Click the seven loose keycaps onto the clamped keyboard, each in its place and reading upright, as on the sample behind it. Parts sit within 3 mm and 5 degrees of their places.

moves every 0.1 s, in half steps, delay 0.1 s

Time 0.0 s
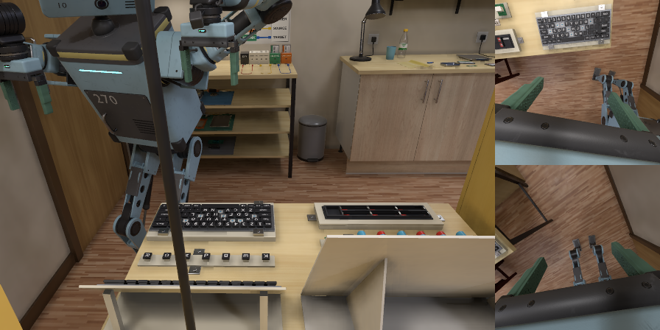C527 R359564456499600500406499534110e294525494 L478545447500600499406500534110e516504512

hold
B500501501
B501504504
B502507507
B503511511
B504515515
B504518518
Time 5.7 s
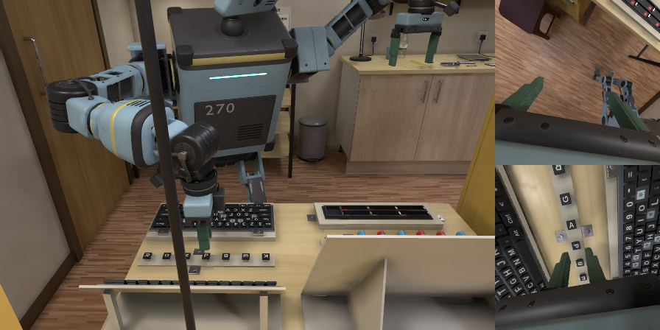C527 R477615383500600501501499600026e408550418 L614545491500600499404500472110e607504567

hold
hold
hold
R501506502
R502514504
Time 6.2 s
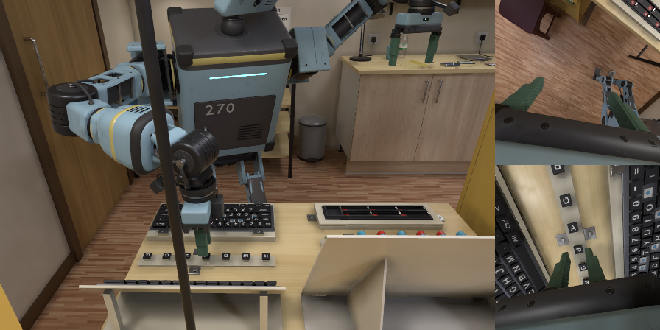C527 R476617383500600500502500600026e408551418 L614545491500600499404500472110e607504567

R502522504498500501500e504502498
R503524501
R501518502
R500510500500500500497
R500506500
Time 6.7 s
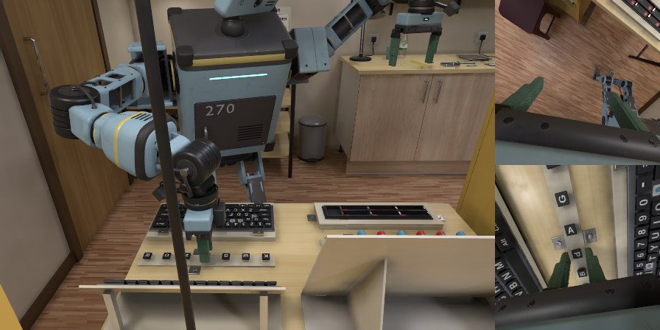C527 R477622383499600499502501600023e409553418 L614545491500600499404500472110e607504567

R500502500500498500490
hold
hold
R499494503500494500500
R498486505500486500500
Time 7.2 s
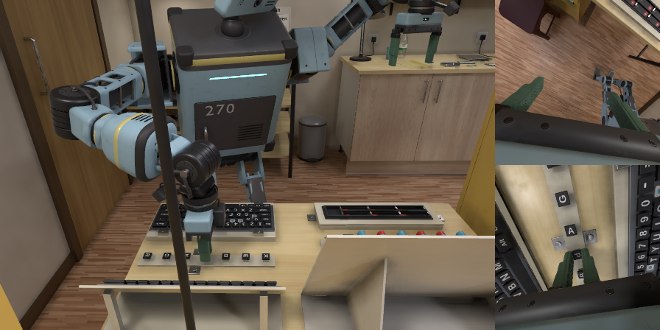C527 R477622384499600499501501600016e409553418 L614545491500600499404500472110e607504567

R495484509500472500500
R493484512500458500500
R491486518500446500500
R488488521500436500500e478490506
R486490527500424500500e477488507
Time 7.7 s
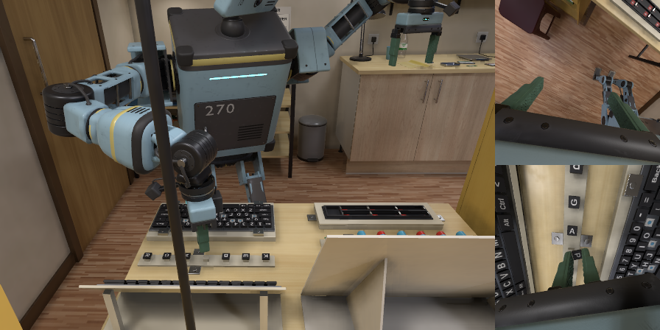C527 R475618388499600499459501591016e405551419 L614545491500600499404500472110e607504567

R484492527500416500500e475492507
R485494529500410500500e475496507
R483494530502406499500e473496508
R482494533502400499500e476496509
R483496534500398500500e474496510
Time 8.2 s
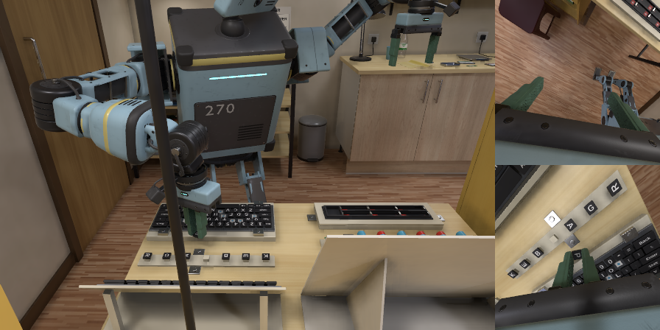C527 R471616395500600500407500538016e399549421 L614545491500600499404500472110e607504567

R483498534500396500500e476498509
R481500535501396502500e477500508
R482496533500398500500e476498509
R484500532500402500500e476498509
R483502530500408500500e480500509
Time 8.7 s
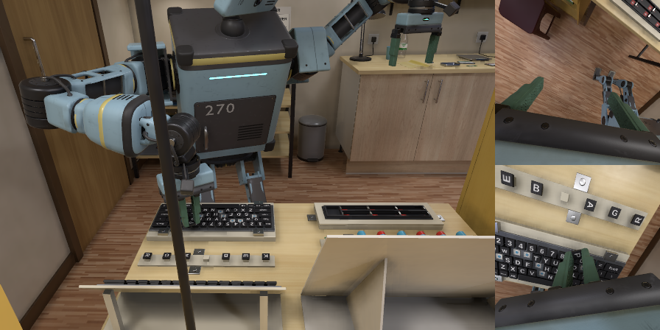C527 R466615404500600500416500446016e392549423 L614545491500600499404500472110e607504567

R486502527500412500500e482498509
R486504527500420500500e488500508
R487506524501430502500e487502506
R491504518500442500500e489500505
R492508515500452500500
